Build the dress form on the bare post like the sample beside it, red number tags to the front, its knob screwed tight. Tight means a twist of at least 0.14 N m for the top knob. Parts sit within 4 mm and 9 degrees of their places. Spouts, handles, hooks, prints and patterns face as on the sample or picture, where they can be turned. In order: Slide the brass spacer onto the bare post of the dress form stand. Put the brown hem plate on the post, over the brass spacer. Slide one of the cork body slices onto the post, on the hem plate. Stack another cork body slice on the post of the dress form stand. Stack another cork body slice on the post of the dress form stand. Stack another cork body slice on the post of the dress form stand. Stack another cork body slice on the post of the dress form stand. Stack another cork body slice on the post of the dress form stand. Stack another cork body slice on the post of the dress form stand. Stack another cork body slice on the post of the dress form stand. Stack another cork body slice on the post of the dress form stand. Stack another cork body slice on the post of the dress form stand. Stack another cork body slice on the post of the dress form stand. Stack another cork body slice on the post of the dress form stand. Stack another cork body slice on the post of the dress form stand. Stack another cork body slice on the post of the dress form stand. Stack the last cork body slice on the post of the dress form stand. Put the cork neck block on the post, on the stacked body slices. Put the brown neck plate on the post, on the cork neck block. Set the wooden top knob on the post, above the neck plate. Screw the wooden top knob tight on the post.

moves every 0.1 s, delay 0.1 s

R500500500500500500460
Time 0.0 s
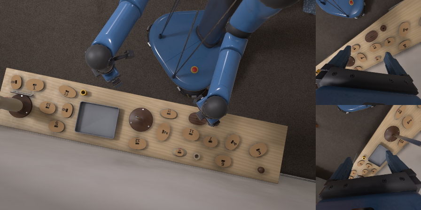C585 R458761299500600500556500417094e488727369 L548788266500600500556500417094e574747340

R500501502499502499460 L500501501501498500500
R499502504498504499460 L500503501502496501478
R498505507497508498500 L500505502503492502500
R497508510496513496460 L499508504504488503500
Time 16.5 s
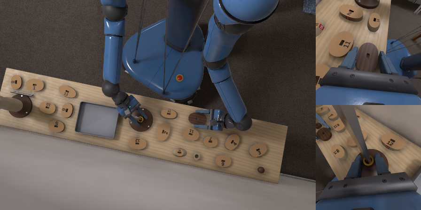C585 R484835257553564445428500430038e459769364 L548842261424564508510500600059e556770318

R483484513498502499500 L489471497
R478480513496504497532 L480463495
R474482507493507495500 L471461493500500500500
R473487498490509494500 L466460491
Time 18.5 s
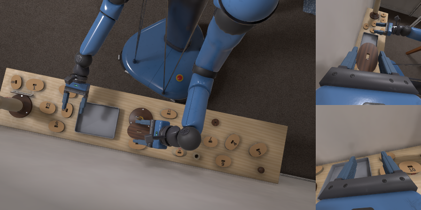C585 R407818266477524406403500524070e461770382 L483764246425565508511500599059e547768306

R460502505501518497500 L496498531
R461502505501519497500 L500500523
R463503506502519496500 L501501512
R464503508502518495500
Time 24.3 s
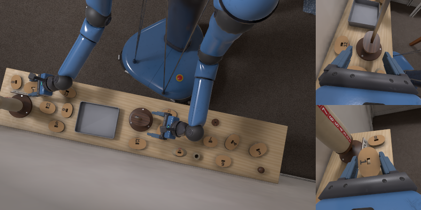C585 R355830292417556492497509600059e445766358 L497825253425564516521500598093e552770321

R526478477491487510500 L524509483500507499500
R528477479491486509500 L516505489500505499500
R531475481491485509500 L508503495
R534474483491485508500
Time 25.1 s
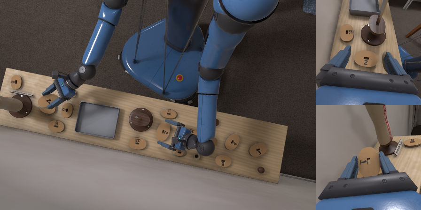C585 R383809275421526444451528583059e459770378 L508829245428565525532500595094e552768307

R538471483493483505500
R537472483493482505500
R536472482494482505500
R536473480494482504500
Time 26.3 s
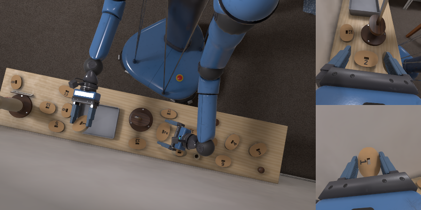C585 R427777250482499402405526517059e461770384 L508829245428565524532500595094e552768307

R529482486499482506500
R529483488499482507500
R528485491500482507500
R527486494500482507500
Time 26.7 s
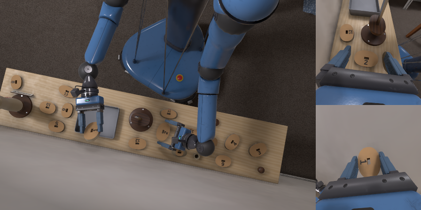C585 R440769243510497401402517490059e459770377 L508829245428565524532500595094e552768307

R526488496501482507500
R525490499501483507500
R524491501501483507500
R523492504502483508500
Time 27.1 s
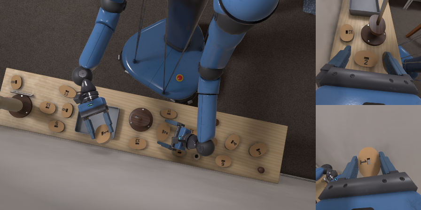C585 R454762241539501408408506461059e457769371 L508829245428565524532500595094e552768307

R521494506503483509500
R519496507503483509500
R517497509504484509500
R515498512504484509500
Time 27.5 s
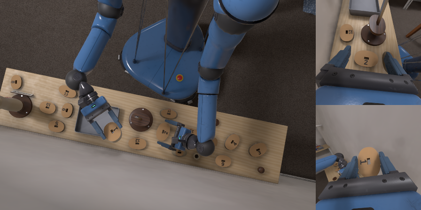C585 R462760243558509419419497442059e454768364 L508829245428565524532500595094e552768307

R512499514504484509500
R510500515505484509500
R509501515506485509500
R508502515506485510500
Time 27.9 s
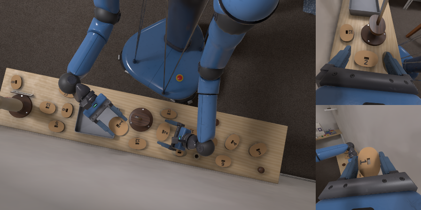C585 R469760250575524439439491422059e452767358 L508829245428565524532500595094e552768307

R509502514506485511500
R510503513507486511500
R512503511508487510500
R514503508509487511500
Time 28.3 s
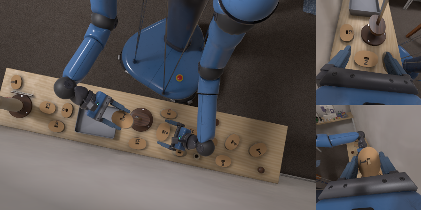C585 R472761256581542459459491409059e450764351 L508829245428565524532500595094e552768307

R517502505509488511500
R519501502508490511500
R518500500506493509500
R515500499504495506500
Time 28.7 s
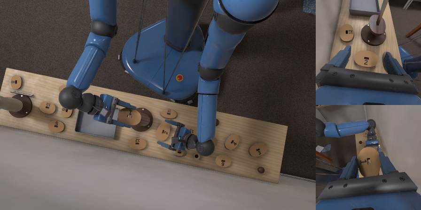C585 R479762258578559480477497403059e451760341 L508829245428565524532500595094e552768307

R508500500
hold
R499499500500500500500
hold
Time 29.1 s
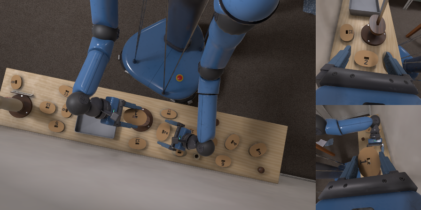C585 R484762258575564485481500402059e452759338 L508830245428565525532500595094e552768307

R501501500
R502504501
R503508501
R502511501
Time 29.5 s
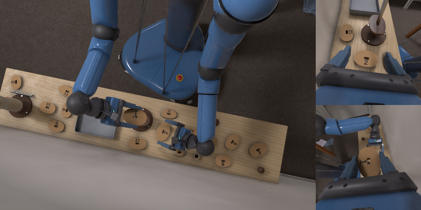C585 R484763258575564486481500402059e452759338 L508830245428565525532500595094e552768307

R501513501
R500516501
R500519500
R500521500
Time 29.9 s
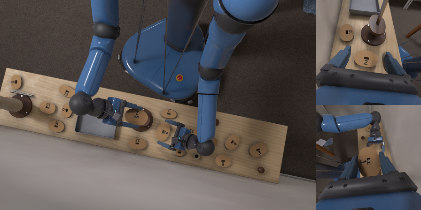C585 R484769259575564486481500402059e453760340 L508829245428565524532500595094e552768307

R500524500 L500501500
R500532500 L498507501
R500541500 L497515502
R500546500 L497521502500499500500
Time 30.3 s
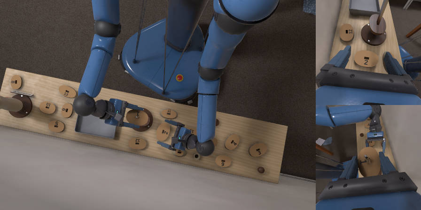C585 R484780258575564486481500402059e454762343 L508831245428565525532500595094e552768307

R499549500 L497524501
R499550501 L498521501
R500550500 L499515500500500500475
R500549500 L500508500
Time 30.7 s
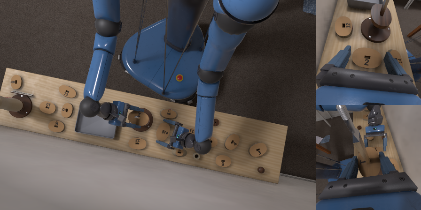C585 R484802259576564486482500402059e454763346 L506840246427564524531500595094e551768304

R500545500
R500536501
R500526501 L500499501
R499517500500500501500
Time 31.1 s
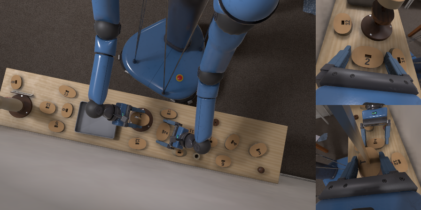C585 R484821259576564486481500402059e453762343 L506842246427564524531500595094e551767302

R500510500500500501515
R500504500
hold
hold
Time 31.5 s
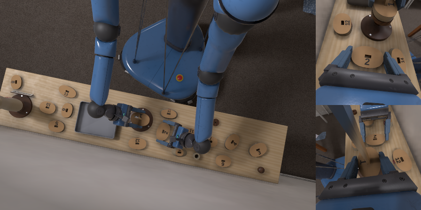C585 R484827259575565486481500402059e453761341 L506842246427564524531500595086e551767303

hold
hold
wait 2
R495496501 L500491499
R489492503 L499480498
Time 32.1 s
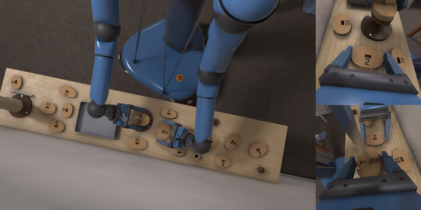C585 R484827259575565486481500402074e453761341 L506842246427564524531500595086e551767303

R481487504 L493469495497499500500
R475485505 L486461490495498501500
R468487505 L481455488494497502500
R462490505 L477452488493497502500
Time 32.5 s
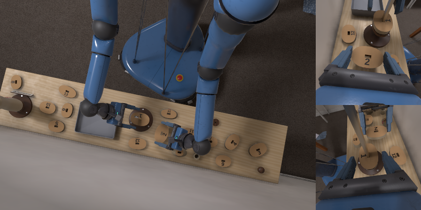C585 R478822260575565485481500402074e451761343 L504832244427565521530503595086e551769308

R462493504 L475452491492497503500
R465496503 L474452494491497505500
R474497502 L472452496490496508500
R483497502 L470452497489496510500
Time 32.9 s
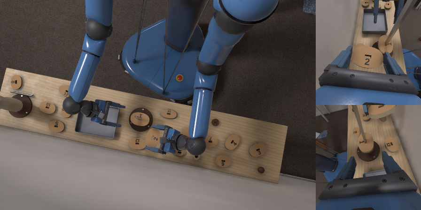C585 R460818261575565485481500402074e445760342 L493809239424564509525517595086e550769313

R492499501 L468453498489496512500
L468456499489495513500
R500500500 L470460498489495514500
L472463497489495515500
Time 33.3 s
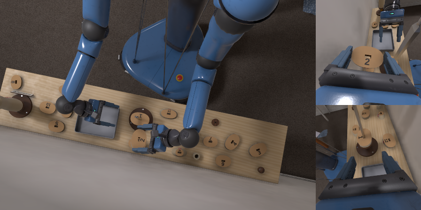C585 R455818262575565486481500402074e443759341 L479788238415552493514536592086e550770318

L475465496489494515500
L478467496490493515500
L481468497491493515500
L484467497492492515500
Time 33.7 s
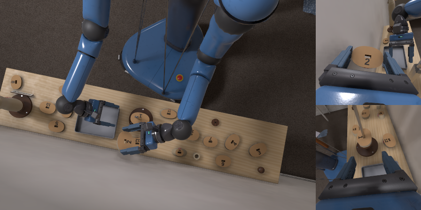C585 R455818262575565486481500402074e443759341 L468773236407530478497552585086e551770322

L487467497493491515500
L490467497493491515500
L494467498494490515500
L497468498496489515500
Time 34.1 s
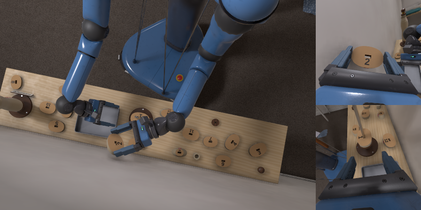C585 R455818262575565486481500402074e443759341 L462758234407505464474558577086e553770325

L501471498497488514500
L505472497497487514500
L508474498499487514500
L511478498501487513500
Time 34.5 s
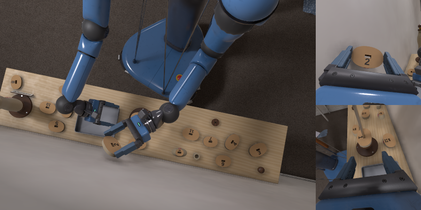C585 R455818262575565486481500402074e443759341 L462747233414486450452555568086e555770329

L514482497502486512500
L516486497503485511500
L519489498504485510500
L521493498506485510500
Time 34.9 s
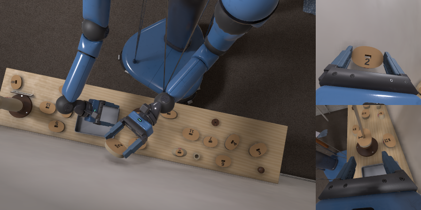C585 R455818262575565486481500402074e443759341 L467738232431472434429543556086e559769332

L522500499508485508500
L523504500509485507500
L524508500510485506500
L523509500511486505500
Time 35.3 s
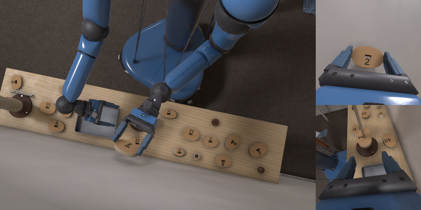C585 R455818262575565486481500402074e443759341 L476737232452471417413527541086e563769334

L522511501512486505500
L520513502513487504500
L517514503514488503500
L514515505515489503500
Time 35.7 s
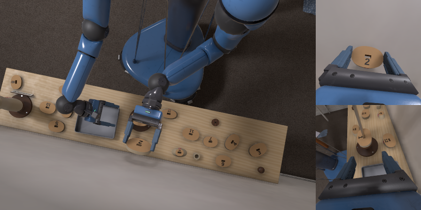C585 R455818262575565486481500402074e443759341 L486741233473483405404514525086e566769334

L510515507516491503500
L506516509517492502500
L502516511518494501500
L498516513518496501500
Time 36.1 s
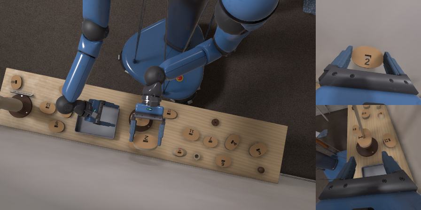C585 R455818262575565486481500402074e443759341 L492749236489509401401504511086e564769331

L494515516518498501500
L490514519518500500500
L489513522519502499500
L488512524519504498500
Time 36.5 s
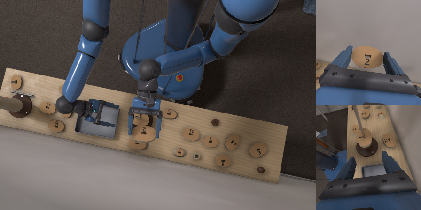C585 R455818262575565486481500402074e443759341 L490755242492532406400500509086e560770327

L488511525517505498500
L489509525515505498500
L492506520512505498500
L494504514508504498500
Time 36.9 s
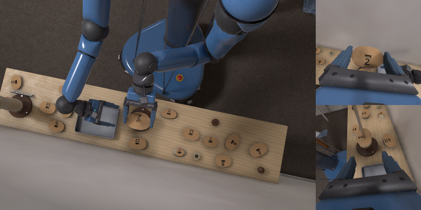C585 R455818262575565486481500402074e443759341 L484761254487558420401500515086e554770325

L497501507504502499500
L500500502
hold
hold
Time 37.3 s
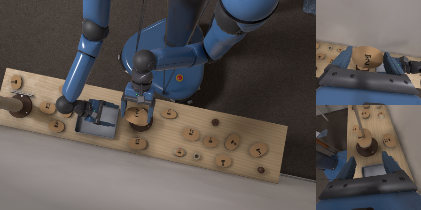C585 R455818262575565486481500402074e443759341 L482762258485564425402500519086e552770324

L499504498
L497509497
L498512498
L500514500
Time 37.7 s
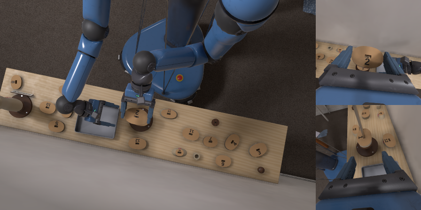C585 R455818262575565486481500402074e443759341 L482764257485564425402500519086e553770324

L501518500
L500521500
L500525500
L500530501
